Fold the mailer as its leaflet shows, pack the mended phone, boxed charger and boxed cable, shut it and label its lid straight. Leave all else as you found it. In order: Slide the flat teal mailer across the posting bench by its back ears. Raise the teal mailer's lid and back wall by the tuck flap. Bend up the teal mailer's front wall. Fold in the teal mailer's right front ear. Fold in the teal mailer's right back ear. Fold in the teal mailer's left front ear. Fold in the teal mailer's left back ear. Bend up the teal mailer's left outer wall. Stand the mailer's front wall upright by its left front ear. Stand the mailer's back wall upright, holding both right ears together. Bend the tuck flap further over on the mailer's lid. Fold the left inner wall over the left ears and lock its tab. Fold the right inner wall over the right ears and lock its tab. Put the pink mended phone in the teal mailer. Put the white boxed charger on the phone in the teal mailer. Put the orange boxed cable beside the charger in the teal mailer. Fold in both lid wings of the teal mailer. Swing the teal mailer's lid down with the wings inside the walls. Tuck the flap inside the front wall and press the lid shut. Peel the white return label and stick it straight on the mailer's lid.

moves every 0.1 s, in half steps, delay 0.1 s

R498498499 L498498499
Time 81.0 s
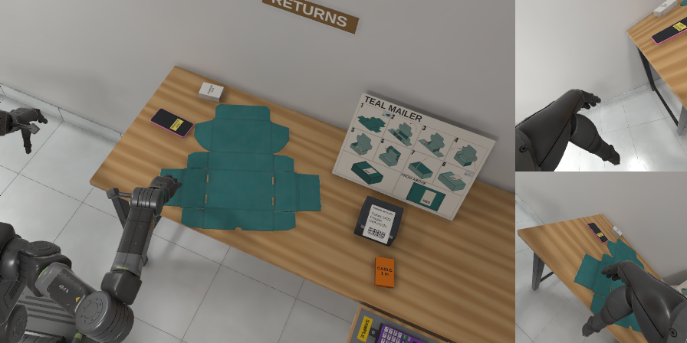C558 R449832427500600500517500599096t515488623i521606624m504606625r487607622l472604602e433780326 L346831483500600500483500401096t515512623i521394624m504394625r487393622l472396602e263795469

R498490496e507506495 L498490496e506508501
R496472495503500499500e519508491 L496472495503500499500e511518502
R497454494e528498488 L497452494e514516496
R499444495e529484494 L499442495e519508491
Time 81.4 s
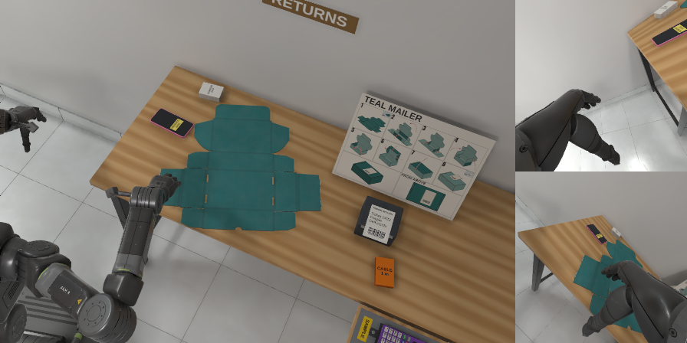C558 R449828427500600501517499599096t515488623i521606624m504606625r487607622l472604602e435781325 L346827483500600501483501401096t515512623i521394624m504394625r487393622l472396602e264796469

R499442497e528476500 L499444497e520506489
R499450502e525472505 L498452503e521510487
R497462505498500499500e522470506 L498466503e521514484
R497480505e518478506 L498484503497500501500e521528487
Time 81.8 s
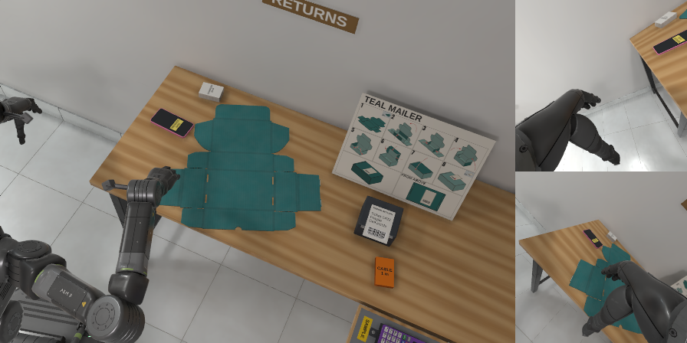C558 R449818426500600501517499599096t515488623i521606624m504606625r487607622l472604602e440777324 L346816483500600501483501401096t515512623i521394624m504394625r487393622l472396602e268797467

R496494502 L499498502e517530494
L497504501e510520499
hold
R498494499500500500500
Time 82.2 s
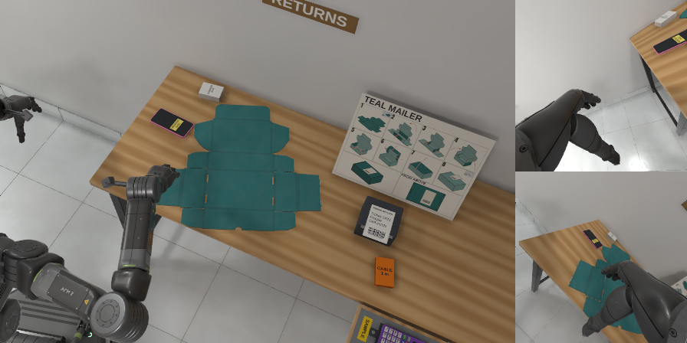C558 R449817427500600500517500599096t515488623i521606624m504606625r487607622l472604602e442774325 L346816483500600499483499401096t515512623i521394624m504394625r487393622l472396602e271802466

hold
hold
B500496499
B500490497
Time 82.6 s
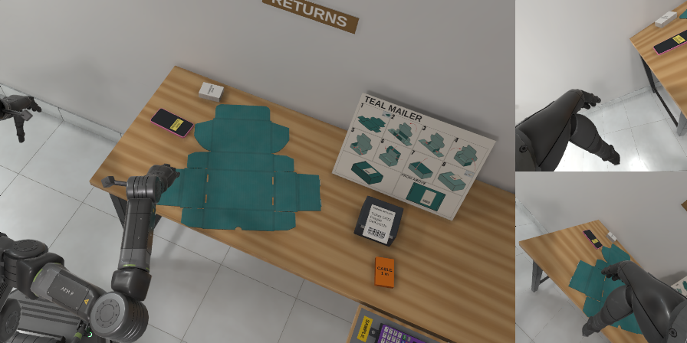C558 R449817427500600500517500599096t515488623i521606624m504606625r487607622l472604602e442774325 L346816483500600500483500401096t515512623i521394624m504394625r487393622l472396602e270802466

B500483496
B500477494
B501471492
B501465491
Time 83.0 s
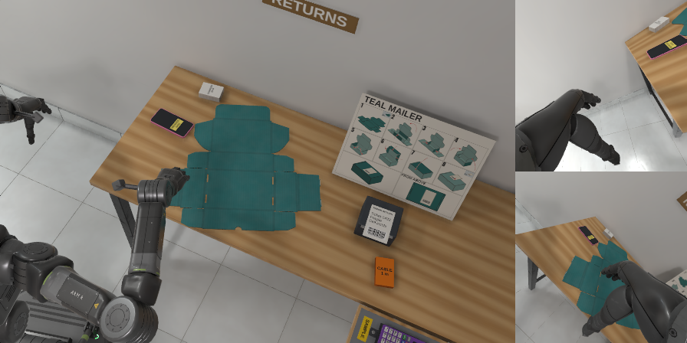C558 R458817423500600500519500598096t515488623i521606624m504606625r487607622l472604602e449774322 L356816482500600500481500402096t515512623i521394624m504394625r487393622l472396602e279802465

B501459490
B500456488
B500451487
B500446486
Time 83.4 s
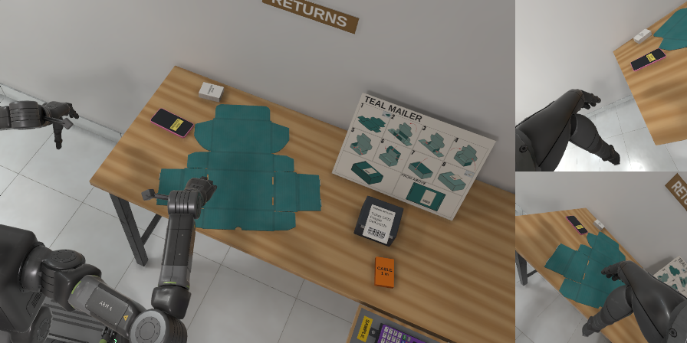C558 R478817416500600500522500598096t515488623i521606624m504606625r487607622l472604602e464774316 L378816477500600500478499402096t515512623i521394624m504394625r487393622l472396602e299802464

B501444485
B501441484
B501439484
B500438484
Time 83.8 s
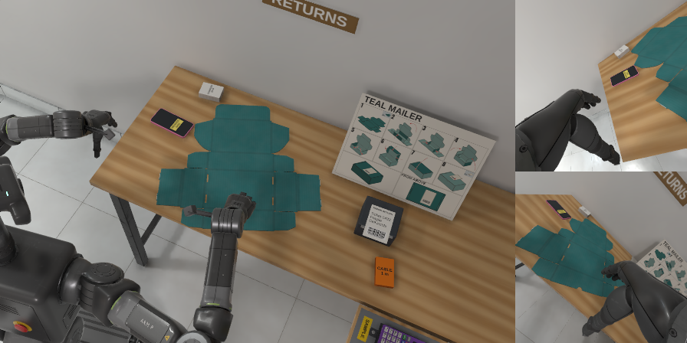C558 R506817404500600500526500596096t515488623i521606624m504606625r487607622l472604602e486774305 L409816470500600500474500404096t515512623i521394624m504394625r487393622l472396602e328802460

B500437484
B500437484
B501438484
B501439484
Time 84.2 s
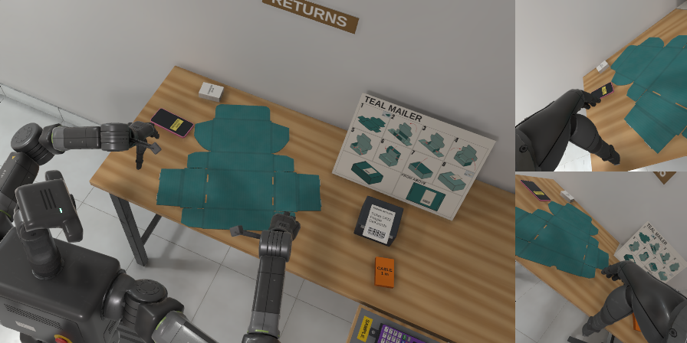C558 R535817390500600500531500595096t515488623i521606624m504606625r487607622l472604602e511774291 L441816460500600500469500405096t515512623i521394624m504394625r487393622l472396602e360802455

L497498501 B501442485
B500445485
B500448486
B500451487
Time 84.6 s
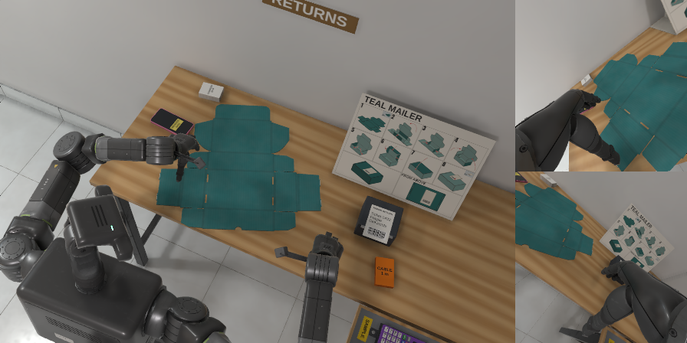C558 R561817375500600500536500593096t515488623i521606624m504606625r487607622l472604602e533774278 L471816451500600500464499407096t515512623i521394624m504394625r487393622l472396602e390802448

B501456489
B501462490
B501467491
B500472493
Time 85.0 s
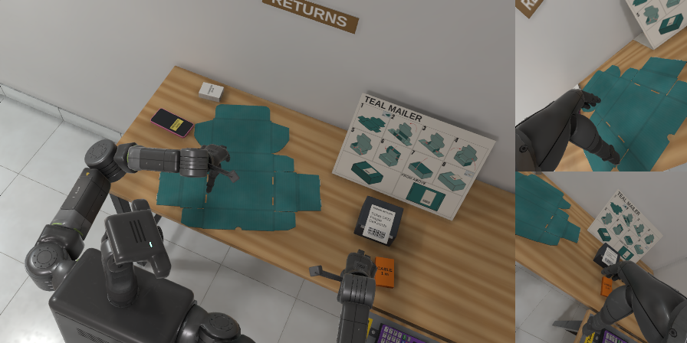C558 R580817364500600500539500592096t515488623i521606624m504606625r487607622l472604602e549774267 L492816442499600500461500408096t515512623i521394624m504394625r487393622l472396602e412802442

B500478494
B500485496
B500492498
hold
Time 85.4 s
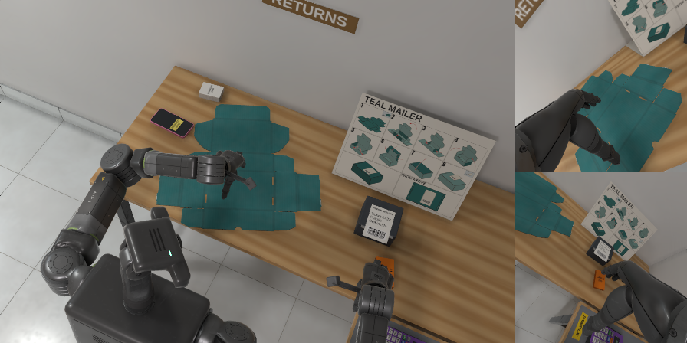C558 R589817358500600500540500592096t515488623i521606624m504606625r487607622l472604602e557774261 L502816438499600500460500408096t515512623i521394624m504394625r487393622l472396602e424802439

hold
hold
hold
hold
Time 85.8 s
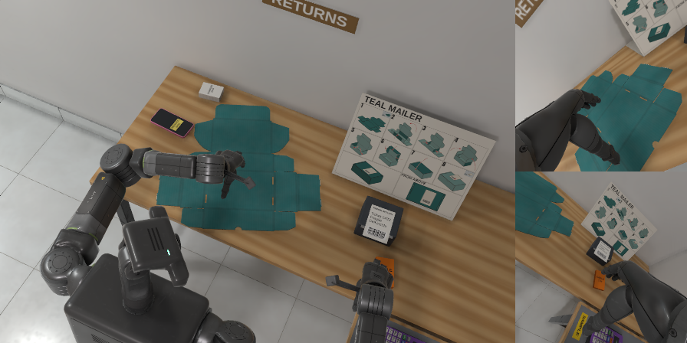C558 R588816359500600500540500592096t515488623i521606624m504606625r487607622l472604602e558774261 L501816438500600500460500408096t515512623i521394624m504394625r487393622l472396602e424802439

hold
hold
hold
hold
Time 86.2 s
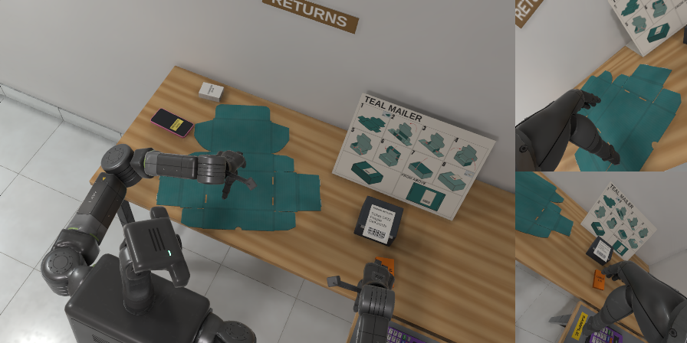C558 R588817358500600500540500592096t515488623i521606624m504606625r487607622l472604602e558774261 L502816438500600500460500408096t515512623i521394624m504394625r487393622l472396602e424802439

R499500502
R502502508502500501500
R507506516503500502500e517518510
R509510524505500503500e526528515
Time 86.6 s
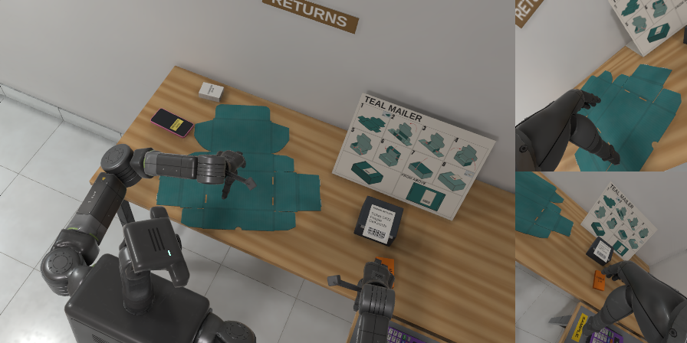C558 R589817359500600501540499592096t515488623i521606624m504606625r487607622l472604602e558774262 L502816438500600500460500408096t515512623i521394624m504394625r487393622l472396602e424802439

R513514533508498502500e532536521
R514516543508498502500e538540527 L498498499
R514522552508498502500e543546537
R513526561509498505500e545550545
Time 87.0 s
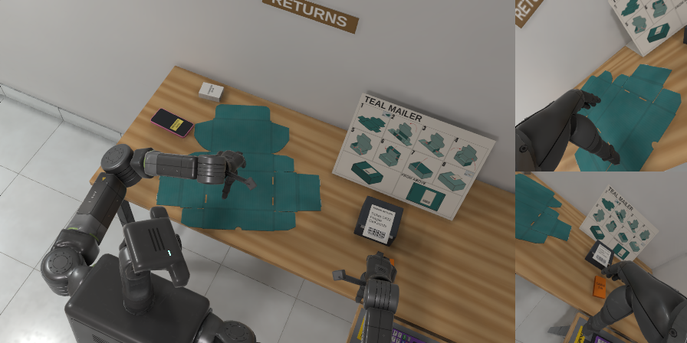C558 R592821367497600506539496592096t515488623i521606624m504606625r487607622l472604602e564781266 L502816438500600500460500408096t515512623i521394624m504394625r487393622l472396602e424802439

R512530572509498505500e547552555
R507530583509496505500e548556565
R501532593510496503500e546560571
R493534603510496503500
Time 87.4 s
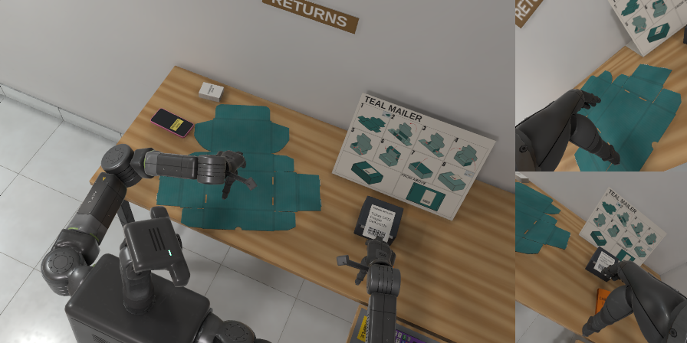C558 R594827383493599511537492592096t515488623i521606624m504606625r487607622l472604602e574791276 L502816438500600500460500408096t515512623i521394624m504394625r487393622l472396602e424802439

R485532609510494503500
R475532618508494502500e532556600
R464530625509492501500e524550609
R452524630508492498500e516544616
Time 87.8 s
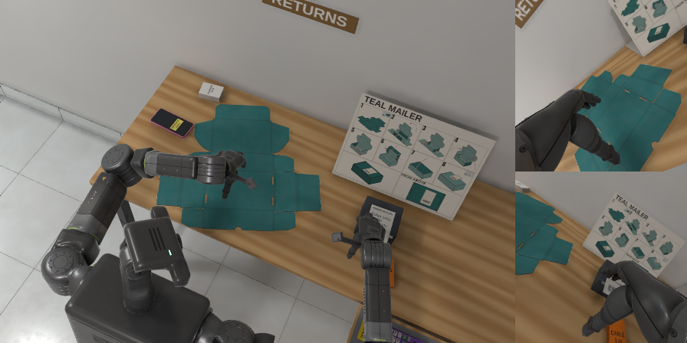C558 R591835406490598516534488593096t515488623i521606624m504606625r487607622l472604602e582804295 L502816438500600500460500408096t515512623i521394624m504394625r487393622l472396602e424802439

R441522630508490498500e507540620
R430516628506490497500e497534624
R422510626507490495500e488526623
R412504622507490492500e481520621
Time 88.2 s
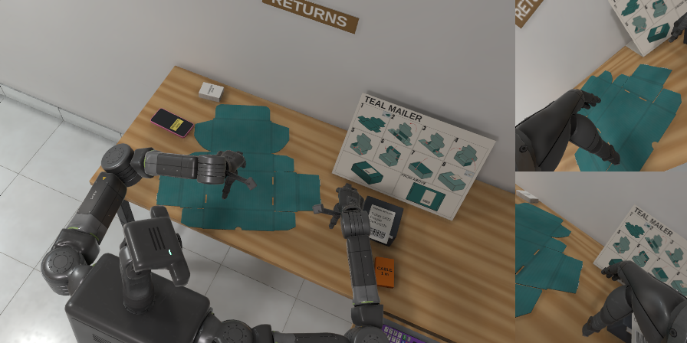C558 R579839432489597520527484595096t515488623i521606624m504606625r487607622l472604602e584812319 L502816438500600500460500408096t515512623i521394624m504394625r487393622l472396602e424802439

R407500615507490492500e472514616
R403496608508490491500e466510610
R401490598508490491500e461504602
R401488586506490490500e459500594
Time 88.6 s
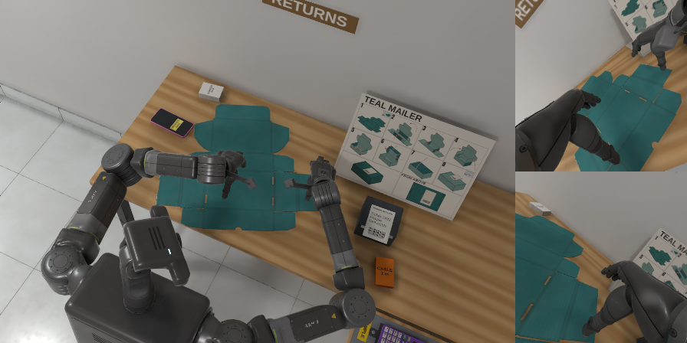C558 R560839455493597523519478596096t515488623i521606624m504606625r487607622l472604602e578815343 L502816438500600500460500408096t515512623i521394624m504394625r487393622l472396602e425802439

R406486575506490490500e456496583
R411484566509490489500e458496573
R418484554508492491500e459494562
R428486544507494492500e464494551
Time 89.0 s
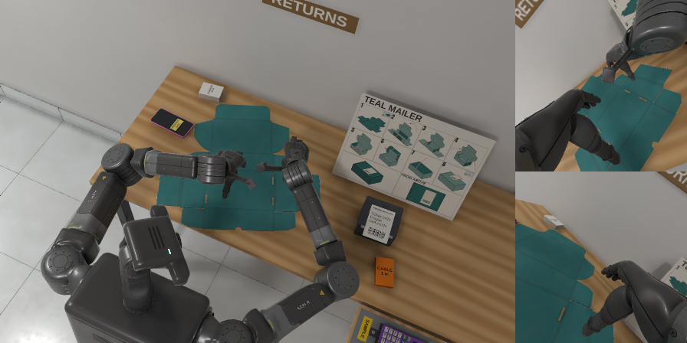C558 R542837471498596527510473596096t515488623i521606624m504606625r487607622l472604602e570814360 L502816438500600500460500408096t515512623i521394624m504394625r487393622l472396602e425802439

R440486535506494494500
R454488524504496493500
R468492516503496495500
R482494508
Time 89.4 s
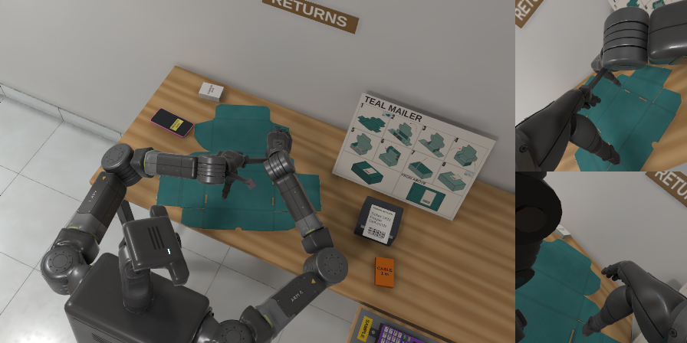C558 R531835477501595530506470595096t515488623i521606624m504606625r487607622l472604602e563813369 L502816438500600500460500408096t515512623i521394624m504394625r487393622l472396602e425802439

hold
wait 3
R497496498
hold
R497494498
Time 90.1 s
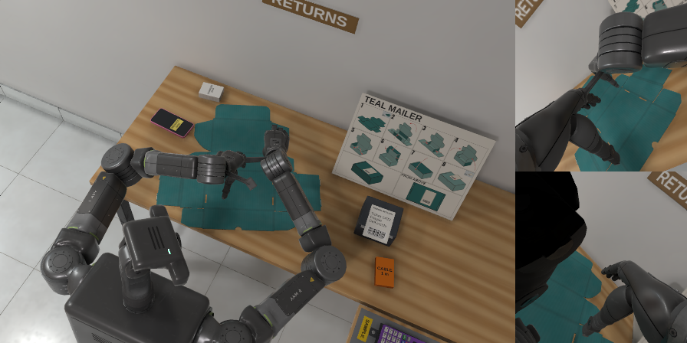C558 R530835478502595531505469595096t515488623i521606624m504606625r487607622l472604602e562813370 L502816438500600500460500408096t515512623i521394624m504394625r487393622l472396602e425802439

R498496496
hold
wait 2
Lt509495502i500496498m500499500
Lt540471500i502488494m500489498r500495499l500499500
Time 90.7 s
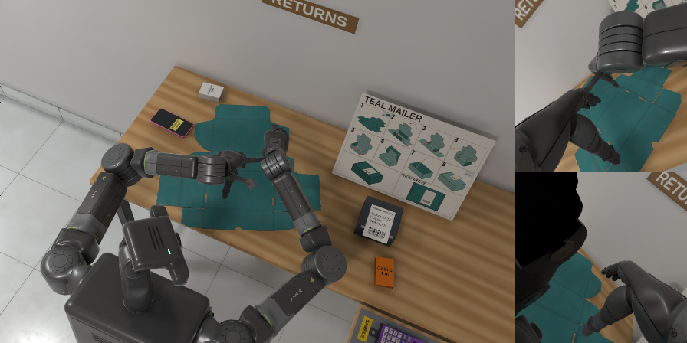C558 R530834478502595531505469595096t515488623i521606624m504606625r487607622l472604602e562813370 L502816438500600500460500408096t515512623i521394624m504394625r487393622l472396602e425802439

Lt559440485i504472483m500473493r498485494l497496497
Lt548416465i505464474m500465486r497477488l493489491
Lt507412452i504471476m500470483r496474484l490483485
Lt483438463i502486486l491486487
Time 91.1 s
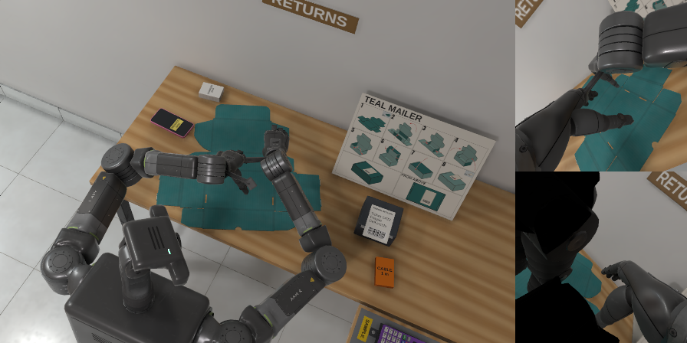C558 R530834478502595531505469595096t515488623i521606624m504606625r487607622l472604602e562813370 L502816438500600500460500408074t574459612i524371611m504368619r486379616l470394601e425802439

Lt484470480m501491492r498486487l494490489
Lt489491496i501500500m501499500r499492492l497496496
Lt495504507i502505505m500534518r500510508l499500500
Lt490512514i503516513m500589509r503564520l503531515
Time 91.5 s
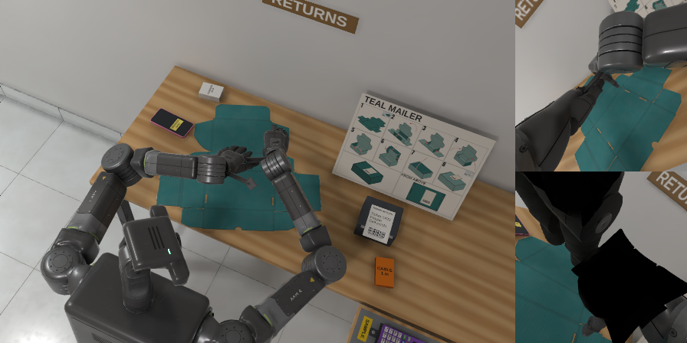C558 R530834478502595531505469595096t515488623i521606624m504606625r487607622l472604602e562813370 L502816438500600500460500408029t561399575i526360601m505350606r483358600l461381590e425802439

Lt483518516i502525517m501604465r507601490l513572505
Lt478516512i502517511m501571440r507587448l516578470
Lt483511505i501510505l510551452
Lt491506502i501502500m500501480r501507468l506513461
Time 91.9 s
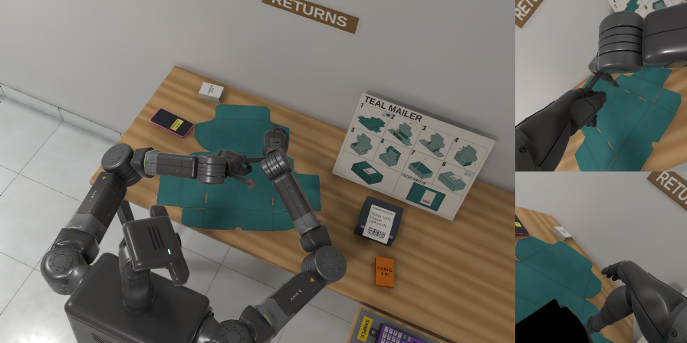C558 R530834478502595531505469595096t515488623i521606624m504606625r487607622l472604602e562813370 L502816438500600500460500408000t542415593i529385620m505459585r489456594l472449595e425802439

Li500501500m500499494l503499484
Lt499503501i500500499r500499495l501498494
Rt509505502i500504498m500501500 Lt500502500i500500499r500499496
Rt540530500i501512494m500511498r500505499l500501499 Li500497498
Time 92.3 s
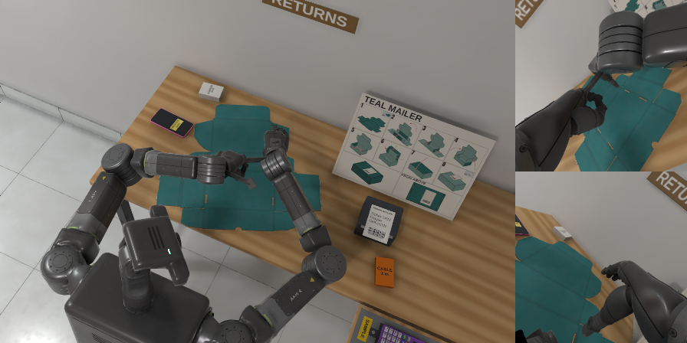C558 R530834478502595531505469595096t515488623i521606624m504606625r487607622l472604602e562813370 L502816438500600500460500408000t533421595i529392623m505460564r490463562l478463555e425802439

Rt559560485i504528483m500526493r498515494l497504497 Lt499500500
Rt549584465i505536474m500535486r497524488l493512491 Lt499500500i500496498
Rt507588452i505529476m500530483r496526484l489518485
Rt483562464i503514486m501518487l491516485 Li501496498
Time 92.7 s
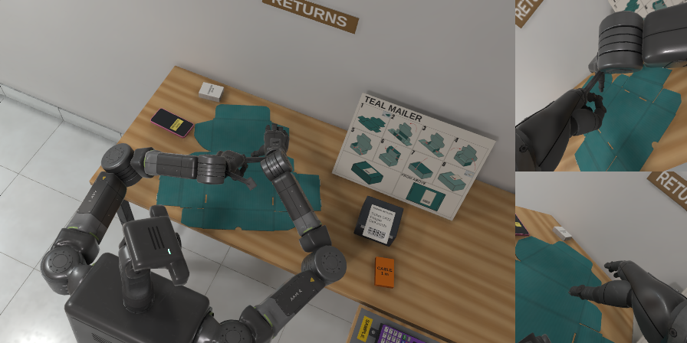C558 R530834478502595531505469595074t575541611i524629611m504631619r486621616l470607601e562813370 L502816438500600500460500408000t533422595i528394624m505460564r490462559l478462554e425802439

Rt483528482i501503496m501511491l494510489
Rt490508496i500497502m500504496
Ri498480511m500488508r500495503l499499500
Rt501498502i497457510m500461516r502476511l502487510
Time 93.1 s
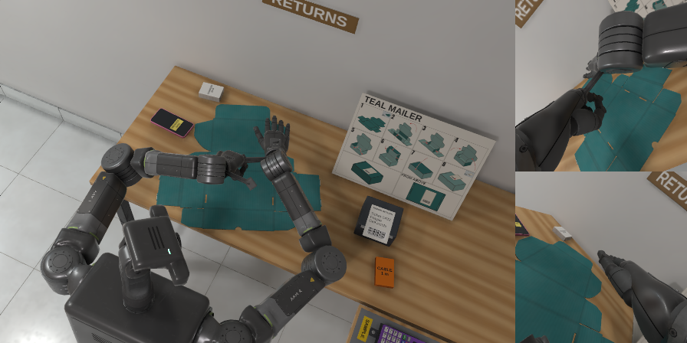C558 R530834478502595531505469595030t561600576i526639602m505652604r483638604l460623586e562813370 L502816438500600500460500408000t532422595i528394624m505460564r490462559l478462554e425802439

Rt504496503i497451502m500443508r503454508l505466513
Rt505495503i499464493m500452499r503451498l507457505
Rt503497501m500473494r502465491l505463496
Ri500494497l503479493
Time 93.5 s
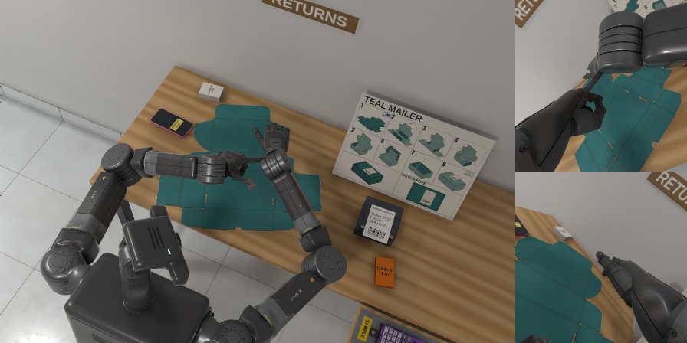C558 R530834478502595531505469595000t563597579i523588609m504595617r486594614l465590599e562813370 L502816438500600500460500408000t532422595i528394624m505460564r490462559l478462554e425802439

Rt500499501i500497498m500495497
Rl501496498
R506506506 L479512520503502499500e463496511
R515518514 L452532551506502497500e413488521
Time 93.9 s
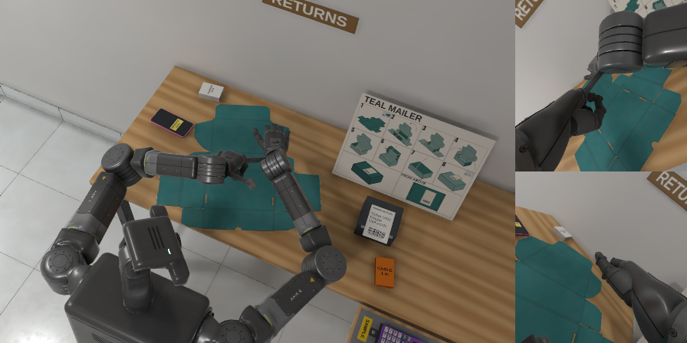C558 R530834478502595531505469595000t564596580i523581605m504585612r487579606l469570592e562813370 L502816438500600500460500408000t532422595i528394624m505460564r490462559l478462554e425802439

R524526519 L432546574507502495500e385498523
R525526521 L426548579508504493500
R526528520 L427550578507504495500
R527528518 L429548574509504496500
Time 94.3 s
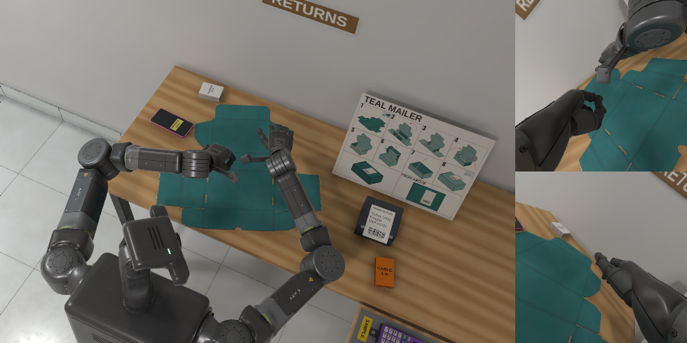C558 R534839481502595531505469595000t564596580i523581605m504584611r487579606l468568591e561815371 L491824451502600505458505409000t532422595i528394624m505460564r490462559l478462554e406802442

R527528518 L431548575510504494500
R525528517500502500500 L431548575510504494500
R520530514 L430548577509504496500
R516534512 L431548575509504496500
